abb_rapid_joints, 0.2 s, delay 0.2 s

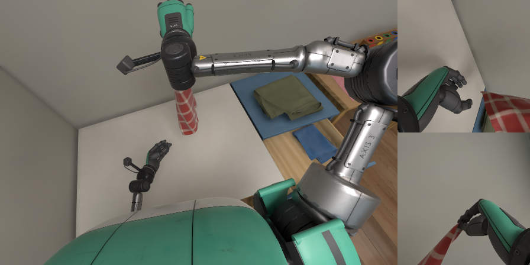R joints 144 40 -113 117 46 -79 92, 531 -120 1438, 73 -15 -67, 66 -13 74, 0, tips 15 43 124, 22 51 126, 8 51 125, -13 47 122, -28 49 109. L joints -7 9 -17 105 32 -29 93, 487 22 962, 45 -89 -1, -71 -36 60, 39, tips 15 -20 124, 21 -74 125, 4 -74 125, -12 -75 122, -27 -77 109. Torso joints 382. Base. Camera 45 -62 1714, 51 -8 -86, -30 -95 -9
T_ROB_R: MoveAbsJ [144.1,39.6,-112.8,116.7,45.5,-78.6,92.4], vmax, fine, tool0;
T_ROB_R: g_MoveTo 0.0;
T_ROB_R: Set_thumb [15.3,43.5,124.3];
T_ROB_R: Set_index [22.3,50.7,125.8];
T_ROB_R: Set_middle [7.9,51.2,125.1];
T_ROB_R: Set_ring [-12.9,46.9,121.7];
T_ROB_R: Set_little [-27.9,48.6,109.4];
T_ROB_L: MoveAbsJ [-6.6,9.1,-17.3,105.1,31.9,-29.4,93.0], vmax, fine, tool0;
T_ROB_L: g_MoveTo 39.0;
T_ROB_L: Set_thumb [15.2,-19.8,124.3];
T_ROB_L: Set_index [21.1,-73.7,125.1];
T_ROB_L: Set_middle [4.1,-73.8,125.1];
T_ROB_L: Set_ring [-12.4,-74.9,122.0];
T_ROB_L: Set_little [-27.3,-76.6,109.0];
Set_torso [382.3];
Set_base [0.0,0.0,0.0];

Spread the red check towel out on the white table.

T_ROB_R: MoveAbsJ [144.1,39.6,-112.8,116.7,45.5,-78.7,92.5], vmax, fine, tool0;
T_ROB_R: g_MoveTo 0.4;
T_ROB_R: Set_thumb [20.8,83.5,99.9];
T_ROB_R: Set_index [18.3,24.9,112.1];
T_ROB_R: Set_middle [4.6,38.3,118.2];
T_ROB_R: Set_ring [-12.9,46.8,121.7];
T_ROB_L: MoveAbsJ [-3.1,13.0,-20.0,102.8,39.0,-33.2,105.4], vmax, fine, tool0;
T_ROB_L: g_MoveTo 38.8;
T_ROB_L: Set_thumb [15.5,-19.8,123.8];
T_ROB_L: Set_index [21.1,-73.9,125.2];
T_ROB_L: Set_middle [4.2,-73.8,125.1];
T_ROB_L: Set_ring [-12.4,-74.7,122.0];
Set_base [0.1,0.1,0.0];
